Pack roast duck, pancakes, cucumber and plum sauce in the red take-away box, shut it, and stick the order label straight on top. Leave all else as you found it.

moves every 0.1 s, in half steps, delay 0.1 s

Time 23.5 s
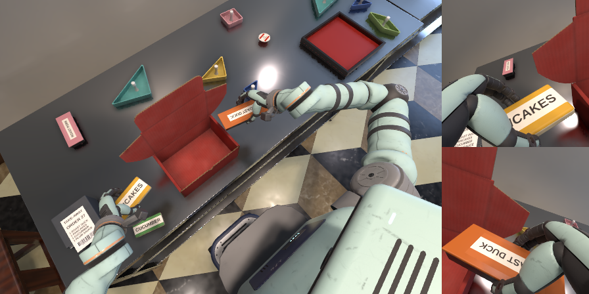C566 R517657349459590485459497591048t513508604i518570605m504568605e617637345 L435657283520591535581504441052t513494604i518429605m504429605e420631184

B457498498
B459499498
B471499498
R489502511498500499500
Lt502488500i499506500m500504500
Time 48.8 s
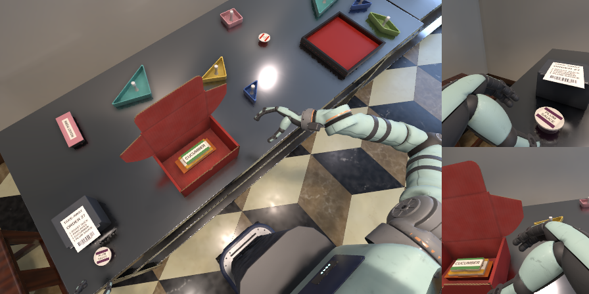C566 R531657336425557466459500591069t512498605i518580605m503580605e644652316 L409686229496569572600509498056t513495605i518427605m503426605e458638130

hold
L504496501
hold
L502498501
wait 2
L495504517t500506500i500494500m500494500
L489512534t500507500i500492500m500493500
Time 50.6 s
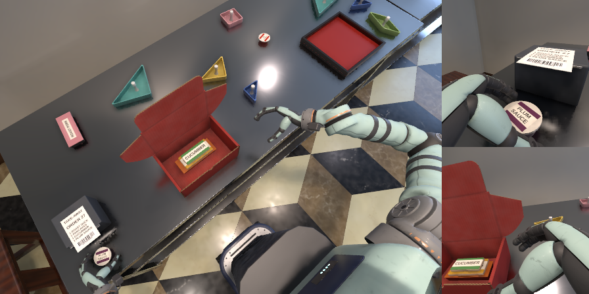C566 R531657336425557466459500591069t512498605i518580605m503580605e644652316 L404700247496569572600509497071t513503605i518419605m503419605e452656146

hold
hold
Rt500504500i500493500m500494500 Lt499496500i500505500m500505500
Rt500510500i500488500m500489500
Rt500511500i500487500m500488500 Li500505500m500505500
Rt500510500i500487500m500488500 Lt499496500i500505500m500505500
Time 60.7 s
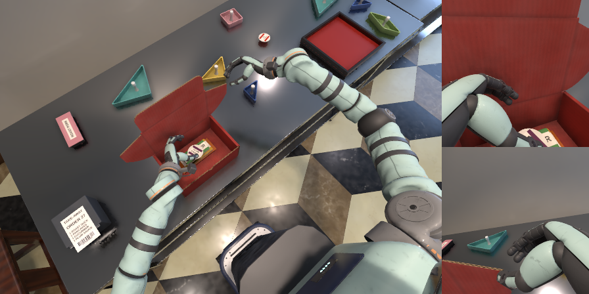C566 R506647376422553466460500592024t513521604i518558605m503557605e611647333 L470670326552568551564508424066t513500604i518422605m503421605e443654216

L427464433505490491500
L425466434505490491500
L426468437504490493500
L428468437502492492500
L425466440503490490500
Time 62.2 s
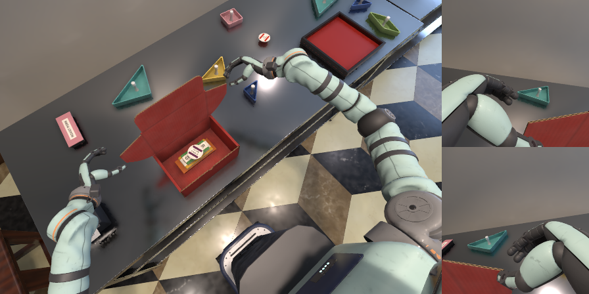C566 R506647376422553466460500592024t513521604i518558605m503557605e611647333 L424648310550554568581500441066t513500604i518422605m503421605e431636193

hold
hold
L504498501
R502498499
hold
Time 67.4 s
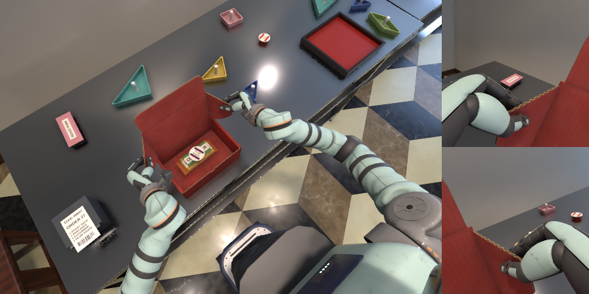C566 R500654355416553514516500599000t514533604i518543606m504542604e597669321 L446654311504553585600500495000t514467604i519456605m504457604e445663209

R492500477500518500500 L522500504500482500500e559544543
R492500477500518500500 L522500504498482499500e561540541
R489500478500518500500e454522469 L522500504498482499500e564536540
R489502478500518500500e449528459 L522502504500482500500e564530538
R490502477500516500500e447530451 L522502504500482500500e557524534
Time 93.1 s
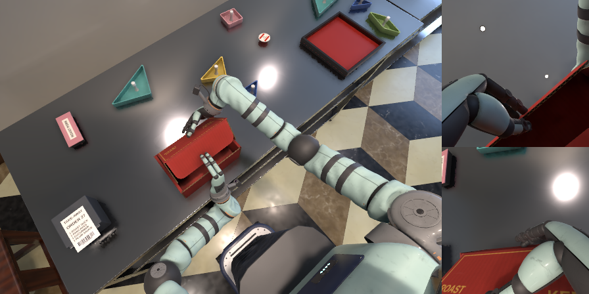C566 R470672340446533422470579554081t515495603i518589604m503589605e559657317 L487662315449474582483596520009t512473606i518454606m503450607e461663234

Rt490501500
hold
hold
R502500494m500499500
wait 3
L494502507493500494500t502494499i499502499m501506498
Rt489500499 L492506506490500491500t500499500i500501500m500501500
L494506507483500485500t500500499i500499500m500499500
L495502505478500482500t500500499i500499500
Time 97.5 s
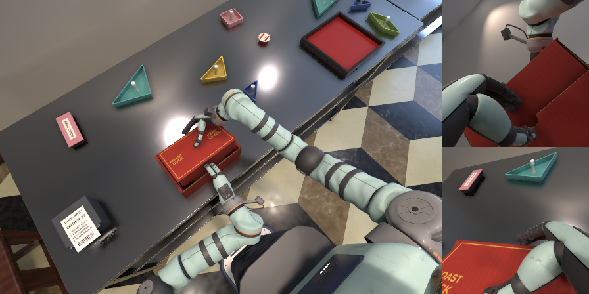C566 R473675337450554432449545573080t517497603i518589604m504590605e567669313 L492677308462565566541576449035t513485605i517436606m503437605e456666225

hold
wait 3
Lm500489502
Rt486499499
Lm500489502
hold
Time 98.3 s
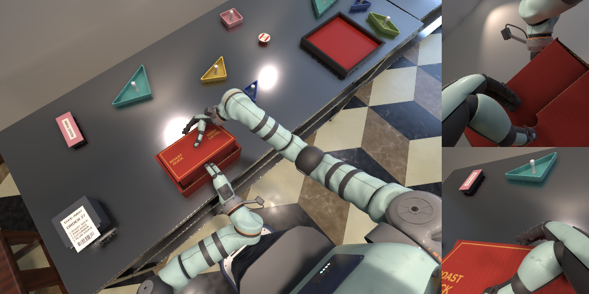C566 R473675337450553432449545573079t517497604i518589604m504590605e567668313 L492677308462565566541576449036t513485605i517436606m503436605e456666225

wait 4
Rt486498498
Lm500491501
hold
hold
Lm500491500
hold
hold
Lm500491501
hold
R502506494506498502500 L500494500t500495500i500505500m500500501
R502506492510498503500 L506494493t500494500i500506500m500504500
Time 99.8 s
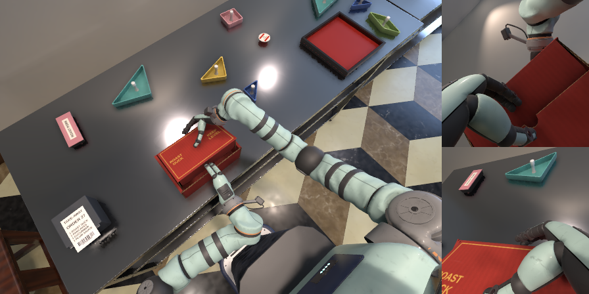C566 R473675337450553432449545573080t517497604i518589604m504590605e567668313 L492677308462565566541576449036t513485605i517436606m504436605e456666225

R505508491515498504500 L510492484m500505500e501502498
R506508491517498505500 L514490471t500494499i500504499m500501500e500506492
R506504493515498504500 L509488457t500499500i500501500m500501500e496510478
R504502493515498504500t494500499 L484490444m500501500e476502458
R504502493515498506500t495500499 L455492436501500502500e452484439
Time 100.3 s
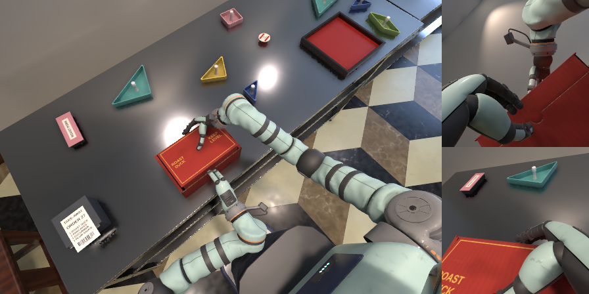C566 R473677336449559437447536577081t509495603i518589604m504590605e569671312 L494675302462565566541575448023t513478604i517443605m504441605e456668222

R502504492515498506500t496500499 L430494436503500503500e437464427
R502506494514498504500t498499500 L417496438e431448419
R503506495514498504500t499499500 L412498441504500501500e436438414
R503504495514498504500t500499500 L410498443e445428413
R503504495514498504500t500499500 L412496443503498503500e454424411
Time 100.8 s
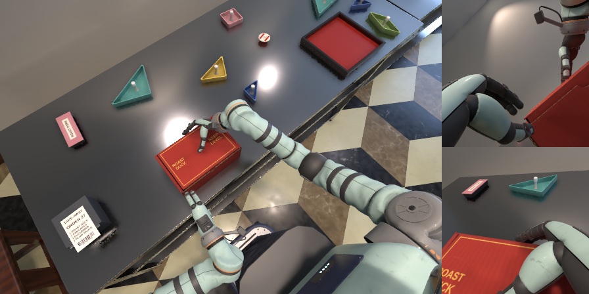C566 R474678335448565444444524580081t509495603i518589604m504590605e571674310 L475675286462563567539577450024t513479605i517442606m504442605e440657202

R503504495513498506500 L412496443503500503500e468420413
R503504495511500505500t500500499 L411494445503500503500e477420415
R503504495511500505500 L411494447505500503500e488424420
R503504495511500505500t499500500 L408496448505500503500e497428425
R503498497512500503500t499500500 L408496448506500502500e506436431
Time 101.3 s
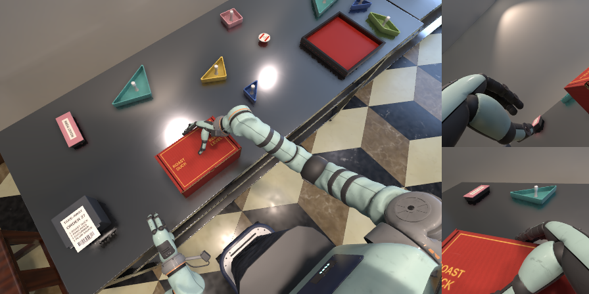C566 R474680335446568451443513581081t513494602i518589604m504590605e573677308 L450674271461560570537580453024t513479605i517442606m504442605e432635178

R500478500m499500500 L408496450507500504500e510446440
R505458503503500503500 L407494452507500504500e513456452
R524446504504498507500t500497501 L409494453507500504500e513462460
R545448504507498512500t501496501 L414494456507500504500
R566462501508496515500e522508502 L429494464505500503500e513496468
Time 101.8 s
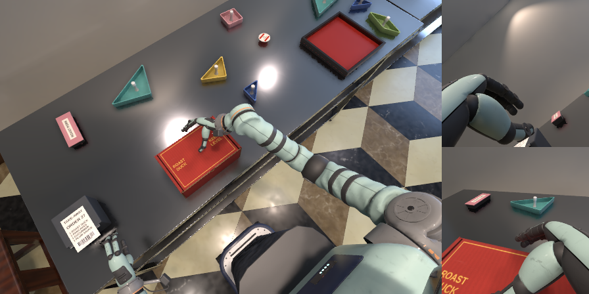C566 R476672335444569455442506581081t512493603i518589604m503590605e575676309 L423673257460554574534584458024t513479605i517442606m504442605e435620162

R581474499510494517500t501498500e565530490 L442494470505500503500e521526452
R587478499511496522500 L451496472e529546446
R587478499511496522500 L461496477503498503500e528548451
R575480499510494517500 L473494484e521538468
R556484501509496513500
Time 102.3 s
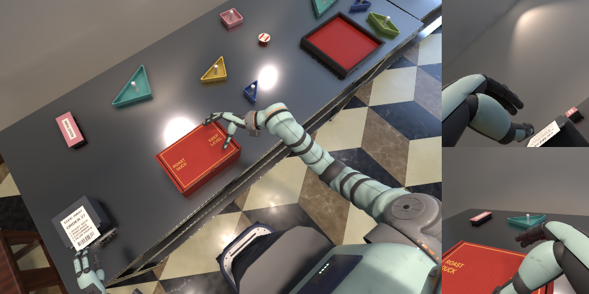C566 R496665336434563459440488579081t513489603i518589604m503590605e592684306 L407673249459550576532586461024t513479605i517442606m504442605e441626150

R533492501504498507500
R515496500
L502496501
hold
hold
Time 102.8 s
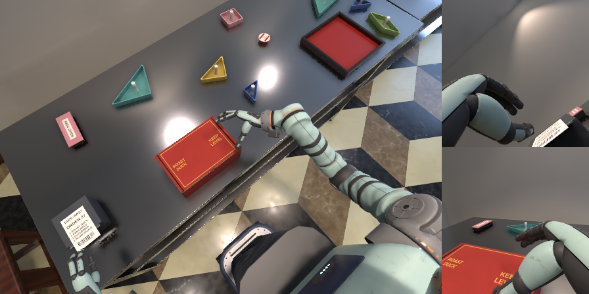C566 R503663336431561460439481577081t513489603i518589604m503590605e599685304 L405673249458549576532587462024t513479605i517442606m504442605e442629148

hold
R504498501
L506496502
R504498501
hold
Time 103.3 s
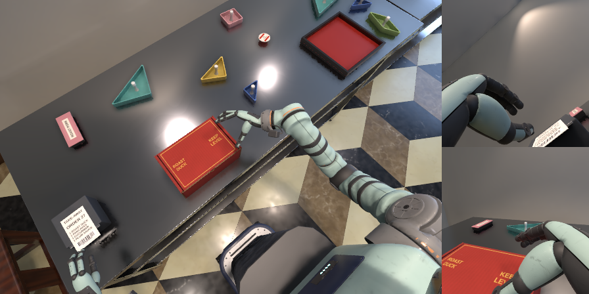C566 R504663336431561460439481577081t513489603i518589604m503590605e599685304 L405673249458549576532587462024t513479605i517442606m504442605e442628148

hold
Rt500501500m501499500 L502498499
Rt500506501i500494501m501494500 L499514504
Rt500511501i500489501m500488500 L493534511
Rt500515501i500488501m500488500 L488544513
Rt500513500i500489500m500488500 L485546517e507564512
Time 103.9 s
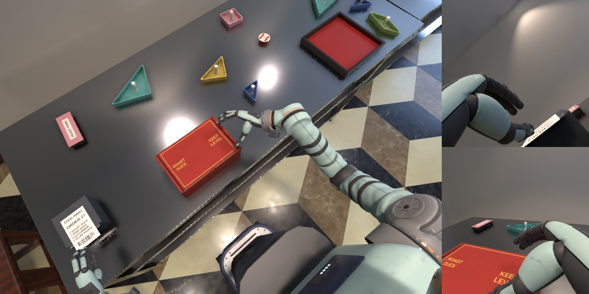C566 R504663336431561460439481577072t513497604i518580606m503582605e599685304 L404678250458549577532587462024t513479605i517442606m504442605e442633149

Rt500512500i500489500m500488500 L484532521e507556514
Rt500512500i500489500m500488500 L482512522e502536517
Rt500507500i500490500m500490500 L484502523e497520520
Rt500505500i500495500m500495500 L487498519
Rm500499500 L493496511
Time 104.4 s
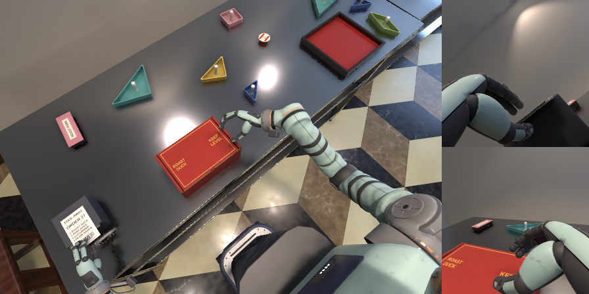C566 R504663336431561460439481577039t513513604i518565606m504565605e599685304 L399685256459549577532587462024t513479605i517443606m504442605e442645154

Rt501514498i500492498m500496499
Rt499500500i500498500m500499500
Rt500510498i500492498m500495499
Rt499495501i500503501m500500501 Lt500497500i500504500m500503500
Lt500494500i500506500m500505500
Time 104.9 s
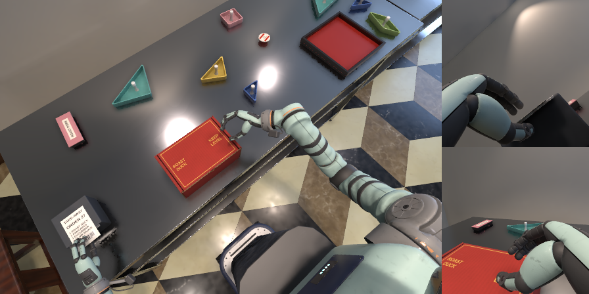C566 R504663336431561460439481577026t513521604i518558604m504561605e599685304 L398684257458549576532587462024t513479605i517443606m504442605e442645155

Li500506500m500505500
Ri500502500m500501500 Lt500495500i500507500m500505500
Lt500495500i500506500m500505500
Lt500495500i500507500m500505500
Lt500495500i500507500m500505500
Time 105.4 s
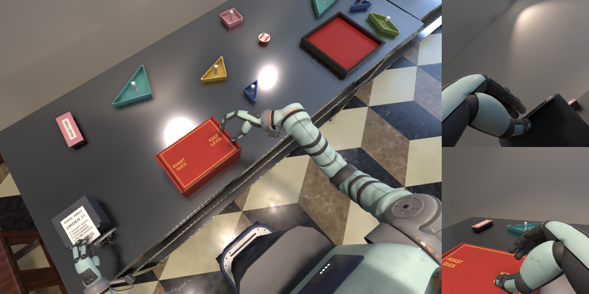C566 R504663336431561460439481577034t512516605i518562605m504562605e599685304 L398684257458549576532587462008t513471605i517452606m504450605e442645155

Lt500494500i500506499m500505500
L502494501t500494500i500503499m500505500
L502478501t500497499i500504499m500501500
L502458499t501491496i500506498m500501499
L502438499t501485493i499510496m500503497
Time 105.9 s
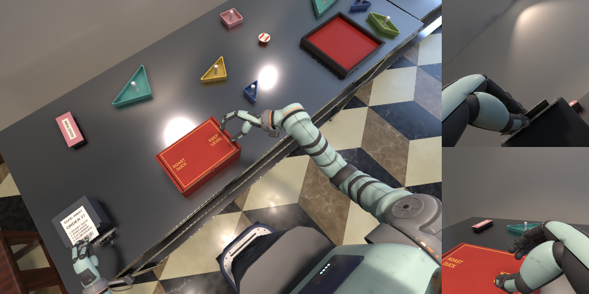C566 R504663336431561460439481577034t512516605i518562605m504563605e599685304 L398682257459549576532587462000t513468605i517458606m504455606e442644155

L506420500t502482492i499512495m500504497
L515408506t502484494
L526406517502500501500t502485494e493448496
L552438539504500501500e491482512
L575474560506500502500m500505498e488524528
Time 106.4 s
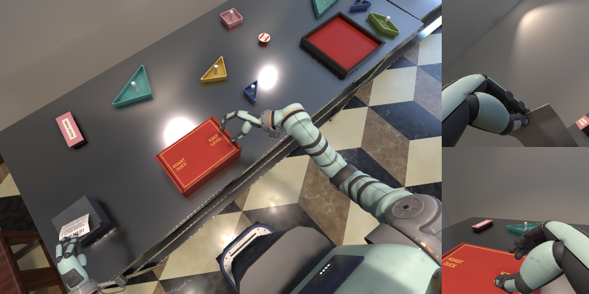C566 R504663336431561460439481577034t512516605i518562605m504563605e599685304 L402660260458549577532587462000t513466604i521460605m503455605e440631151

L583492568
L587496569504500501500
L588496565506500502500
L588498565506500500500e499568566
L588498565506500500500t503484493m501506497e503564575
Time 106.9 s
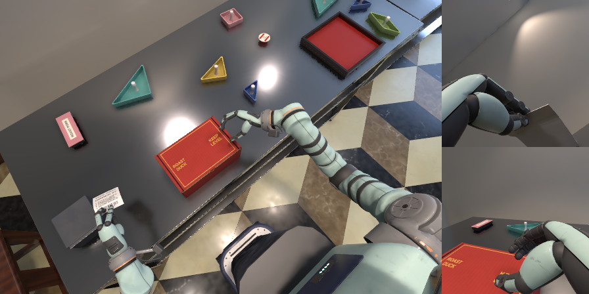C566 R504663336431561460439481577034t512516605i518562605m504563605e599685304 L427659280457545579532589467000t513466604i521460605m503455605e438648167

L588496567506500502500e510566579
L588498567e519564584
L588498567504502501500t504484493i495511495e526560588
L586496567506502502500e532556589
L586498565506500502500e538550591
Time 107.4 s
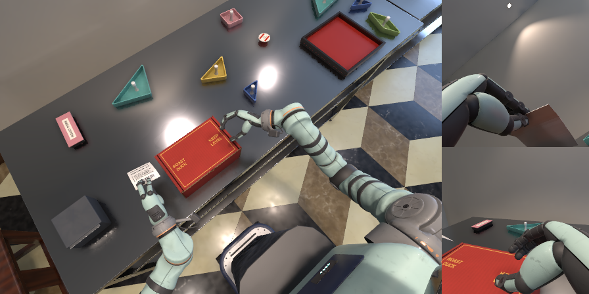C566 R504663336431561460439481577034t512516605i518562605m504563605e599685304 L448659298457541580532590471000t513466604i520460605m504455605e442662185

L586498565504500499500i498510495e546542591
L586498565504500499500e551536588
L584498564506500502500i500509496e556528585
L583500562506502502500t507483493i502506497m500503498e557520580
L571504552e551514565
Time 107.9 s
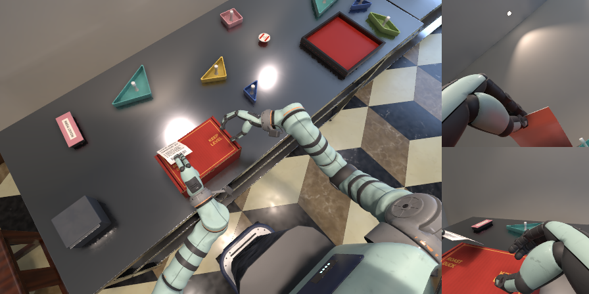C566 R504663336431561460439481577034t512516605i518562605m504563605e599685304 L471659316456537582531592476000t512467604i517460605m504456604e456674210

L554512537502500499500i499510496m500504498e543510547
L531522515502500499500
L516530496t505485494i498513495
L510534484502502501500i495513494
L512532480501500502500
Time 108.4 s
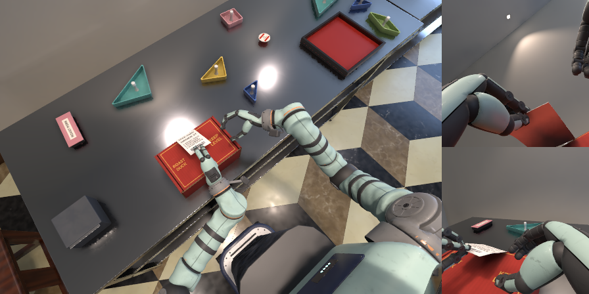C566 R504663336431561460439481577034t512516605i518562605m504563605e599685304 L482666323456535583531592477000t514466604i521460605m504455605e466677220

L512530480501500502500
L512530480i498511495m500505497
L513530481
L513526483i499510496
L507514489
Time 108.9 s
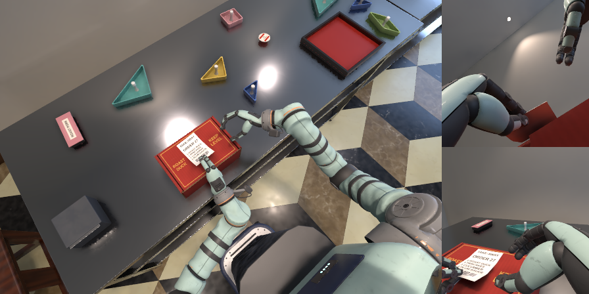C566 R504663336431561460439481577034t512516605i518562605m504563605e599685304 L486675318456534583530593478000t513466604i515458605m504456604e469682214

Le496498501
L501496496
hold
hold
hold
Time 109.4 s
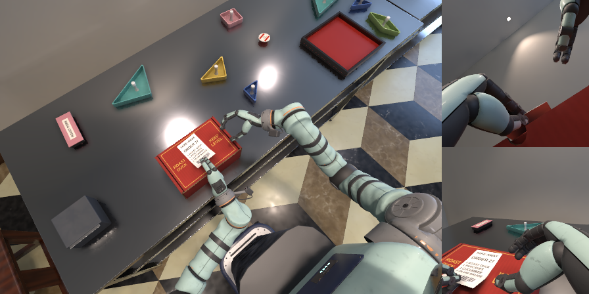C566 R504663336431561460439481577034t512516605i518562605m504563605e599685304 L486676317456534583530593478000t513466604i515458605m504456604e469682215

L499498496
L498498493
hold
hold
L499496498
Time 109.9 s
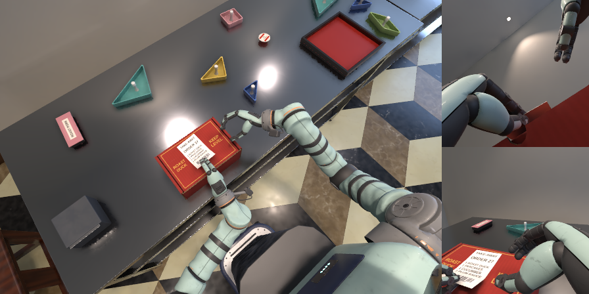C566 R504663336431561460439481577034t512516605i518562605m504563605e599685304 L486676317456534583530593478000t513466604i515458605m504456604e469682214

hold
R491500495 L499496496500502500500
R473506493 L500496494501504498500
R450514486 L500496492502506499500
R429520481 L501496490502508499500
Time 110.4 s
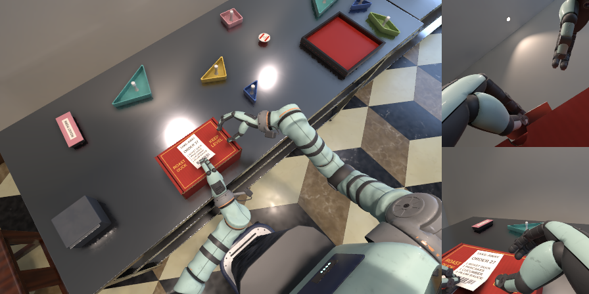C566 R500664335431561460439481577034t512516605i518562605m504563605e597685304 L486676317458534584530593478000t513466604i515458605m504456604e468682214

R419524478 L502494492501508498500
R417524478e445496489 L502496494500504500500
R429522481e460490502
R448516486e470492502
R467510491e478496498 Lt504484494
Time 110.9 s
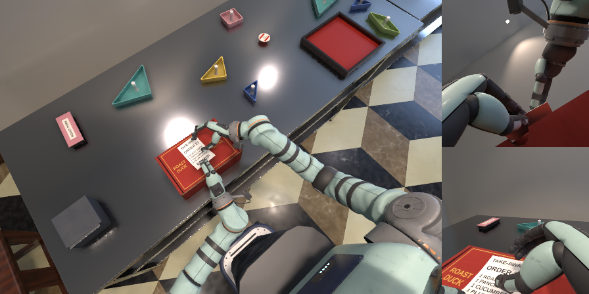C566 R479672331431561460439481577034t512516605i518562605m504563605e584684302 L486676316461534586529593477000t513466604i515458605m504457604e466681212

hold
hold
hold
hold
hold
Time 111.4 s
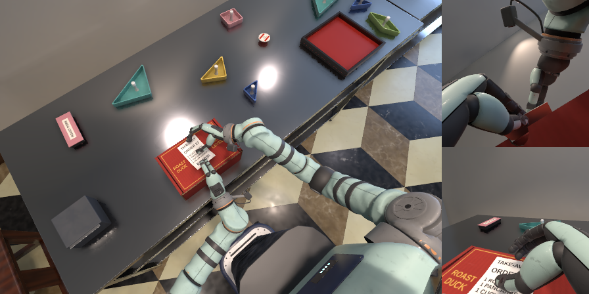C566 R476673330431561460439481577034t512516605i518562605m504563605e581684301 L486676316461534586529593477000t513466604i515458605m504456604e466681212

R498496499 L502496501
hold
hold
hold
R501506498e504500501 Lt502491497i501507498m500502499
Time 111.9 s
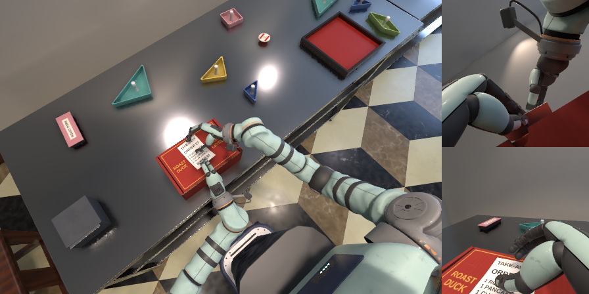C566 R476673330431561460439481577034t512516605i518562605m504563605e581684302 L486675316461534586529593477000t512466604i515458605m504456604e466681212

R499514498500502500500e509500505 L501496498t500499500i500501500m500501500
R499514498e511500505 L501494498t500501500i500499500m500499500
R499514496e509500505 Lt500501500i499498501m500498500
R499514498500502500500e506502500 L501494498t501502500i499497501m500497500
R497516497e503504497 L502492499t501502499i499496500m500496500
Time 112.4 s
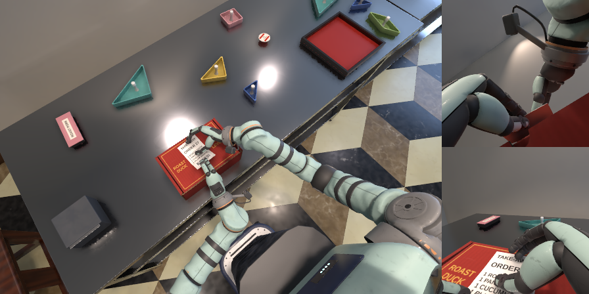C566 R475676330431561461440481578034t514516605i518562605m504563605e582684303 L486675316461534586529593477000t511469605i515458605m504455604e466681212

Lt502506499i499488501m500493501
L503492497t502505499i501488501m500495501
Rt496499500 L503490495t503504499i503492500m500496501
L506490491i502495499
Rt495499499m498500501 L510490486t504498499i502498498
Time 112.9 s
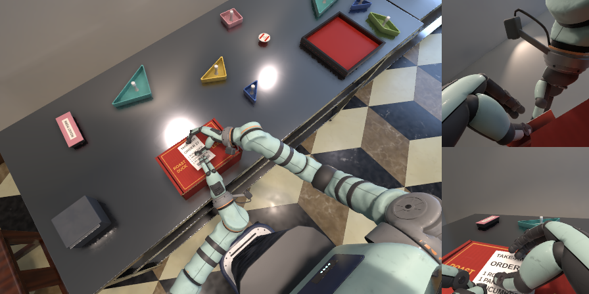C566 R475677330430560461440481578033t515517605i518562605m504563605e583684303 L486674316461534586529593477018t510479605i516449607m503448605e465681213

R499508496 L513490481t505496499i501499498
Rt494500499 L517492476t505495499i501500499
Rm498505502 L519494474t504494499i501500500
Rt494501500m498507503 L521494475t502494499e503504488
Rt494501500m498508503 L515498481t499497500e502502492
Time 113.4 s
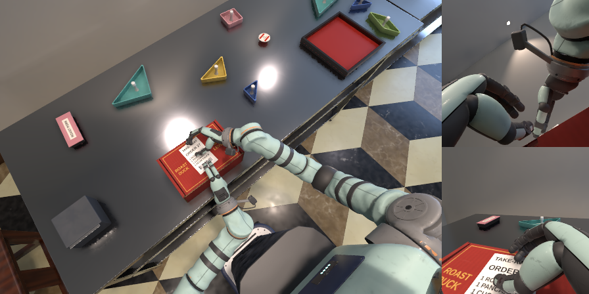C566 R475677329430560462440481578032t514516604i518562605m504558604e583684302 L490673311461533586529593477015t515476604i518447605m503448605e466683210

Rt494500500m498508503 L507498489t498499501
Rt493500500m498509503
hold
Rm498510503
Rm498510503
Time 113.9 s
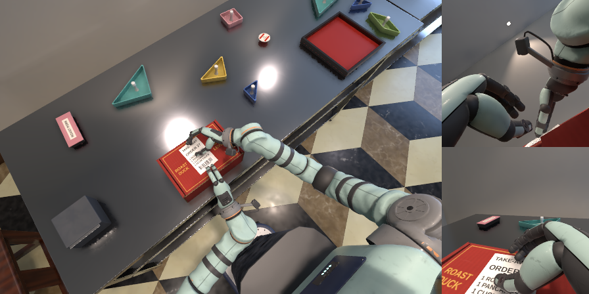C566 R475677329430560461440481578032t514516604i518562605m503560605e583684302 L492673308461533586529593477014t513474605i518447605m503448605e467683209

Rt493500500
L497500503
Rt492499499m498508502 L496502507
hold
hold
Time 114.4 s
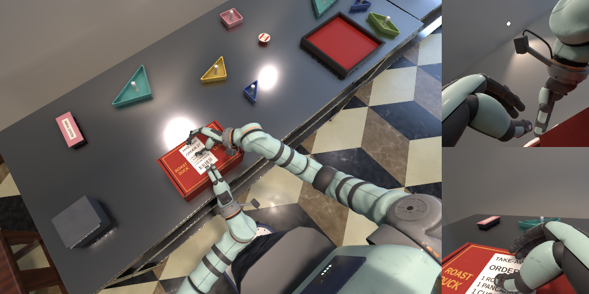C566 R475677329430560461440481578034t513516605i518562605m503564606e583684302 L492673309461533586529593477014t513474605i518447605m503448605e467683209

hold
R499510504 L498498499m500499501
R501498502m498506502 L494492490t500506500i500494500m500493501
R504488499m498505502 L490488477t500512500i500488500m500488500
R512484487500498500500m499502500 L487482465t500516500i500484500m500485500
R521484475m501495498 L481478456t500518500i500482500m500483500
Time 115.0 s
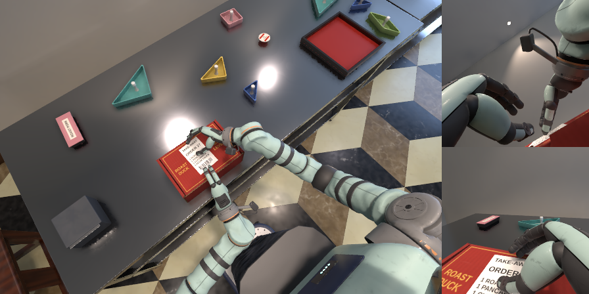C566 R476676329431561461440481578037t508516604i518562605m501569608e583684303 L490672306462534586529593477029t513481605i518440605m503440605e465683207

R525492467t504500501m502494498 L468478450m500487500e464484455
R523502467t506500501 L454480448e455476451
R514514479 L445482450e455472444
R504520493m500499500 L439482450e456466439
R500514500t502500500 L436482452t500501500e459460437
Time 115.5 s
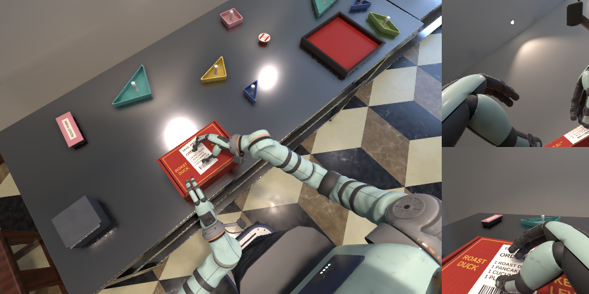C566 R481677323430560461440481578035t512516605i518562605m503564605e588687299 L478666293462534586530593477059t513496605i518425605m503425605e455678193

R500504500m500499500 L438482452e463458436
R500494500t498500500 L440482453e467456437
R501484498 L444482456e472452441
R507480489 L450484462e479454449
R516484479 L459486466e485460457
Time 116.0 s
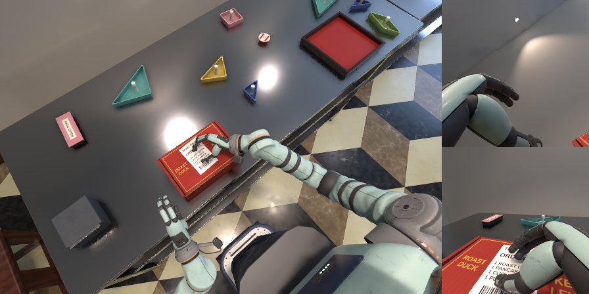C566 R481676323431560461440481578034t512516605i518562605m503563605e588687299 L461662280462534586530593477060t513497605i518425605m503425605e445665176

R521496477 L472490472e490470468
R520506479 L482492481
R514514487 L492494492
R505518495
R502512501
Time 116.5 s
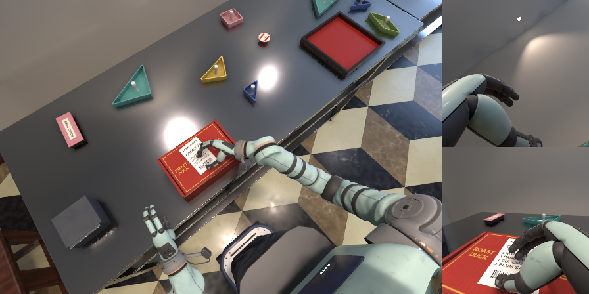C566 R484677318430560461440481578034t512516605i518562605m503563605e591689295 L455661275462534586529593477060t513497605i518425605m503425605e442658167

R502502501t499500500
R502484501
R509462506t498499500
R533450525
R559448543t500499500
